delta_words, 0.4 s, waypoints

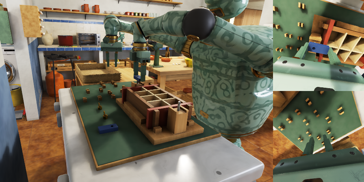R -128 184 984, 1 100 0, -100 1 -3, 31. L 20 203 806, 1 100 0, 41 0 -91, 64. Base. Camera 347, 1 32 95, 100 -4 0

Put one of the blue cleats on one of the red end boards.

R right 0 L down 17 close 10 B500500500
